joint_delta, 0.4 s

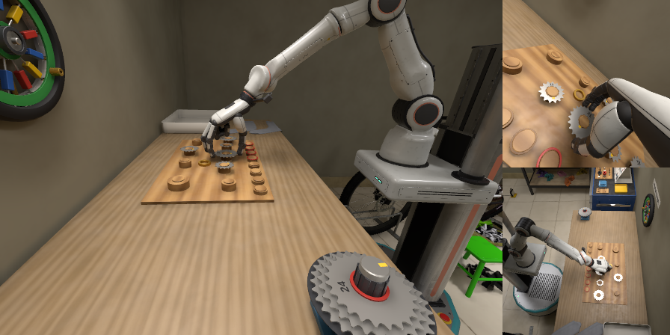R joints 6 25 103 34 25 -62, 719 9 40, 1 1 -100, 96 28 1, 81, tips 21 16 177, 34 118 178, 9 118 178, -14 58 85, -30 58 77. Torso joints 476. Base. Camera 611 808 319, 1 -92 -39, -100 -3 3

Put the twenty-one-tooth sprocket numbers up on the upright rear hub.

R493468494434535555485t501507500i499497500m500497500r499502496l500501496
